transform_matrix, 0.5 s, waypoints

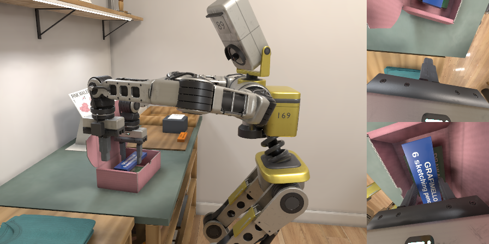R 478 108 71, 0 0 -100, 98 -21 0, 51. L 505 323 162, 0 0 -100, -98 20 0, 0. Base. Camera 220 1199 499, 6 -97 -25, -100 -6 1
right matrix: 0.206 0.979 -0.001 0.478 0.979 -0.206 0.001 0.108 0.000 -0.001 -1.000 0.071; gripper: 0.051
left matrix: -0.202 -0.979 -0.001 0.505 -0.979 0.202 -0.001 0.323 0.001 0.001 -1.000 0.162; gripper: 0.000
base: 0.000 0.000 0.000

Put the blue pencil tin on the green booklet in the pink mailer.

right matrix: 0.206 0.979 0.002 0.480 0.979 -0.206 0.001 0.107 0.001 0.002 -1.000 0.028; gripper: 0.040
left matrix: -0.201 -0.979 -0.001 0.504 -0.979 0.201 -0.001 0.323 0.002 0.001 -1.000 0.162
